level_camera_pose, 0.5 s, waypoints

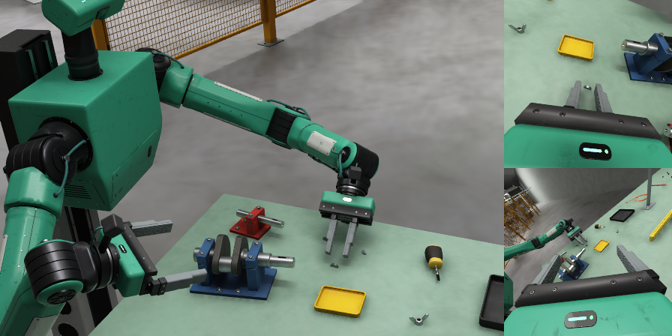R -171 650 920, 79 29 55, 49 24 -84, 110. L 104 886 1216, -31 58 -75, -94 -5 35, 27. Camera 918, -4 48 87, 100 9 0
R457662480579529555549524416110 L526721554469558425406495535027

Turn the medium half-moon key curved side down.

L526722555456551427414500552027
